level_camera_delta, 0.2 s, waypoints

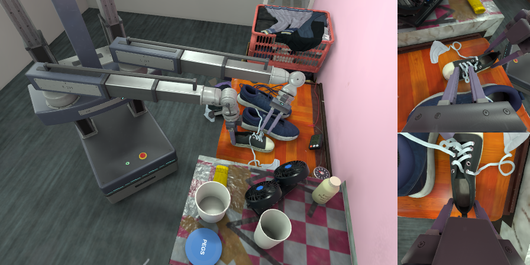R 158 880 642, 20 98 -6, -25 0 -97, 49. L 286 823 640, -44 74 -51, -86 -18 48, 22. Camera 912, -1 80 61, 100 1 0

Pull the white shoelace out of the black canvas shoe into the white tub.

R500500500501500500490 L500500500500500500500
